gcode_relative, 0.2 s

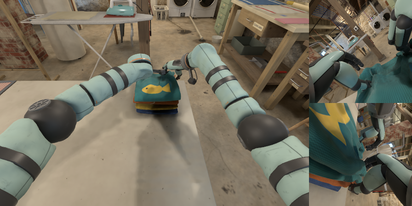R 788 -80 81, 42 -3 -91, 42 89 17, 40, tips 12 13 105, 18 66 105, 4 65 105. L 813 49 86, 42 -3 -90, -89 -19 -41, 40, tips 13 -14 105, 18 -66 105, 3 -66 105. Base. Head 0 28. Camera 227 0 450, 72 0 -70, 0 -100 0

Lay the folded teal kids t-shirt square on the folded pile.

T1 G91 G1 X-0.2 Y-1.1 Z0.5 A0.0 B0.0 C0.0 S40.6
T2 G91 G1 X0.1 Y0.1 Z0.7 A0.0 B0.0 C0.0 S39.4
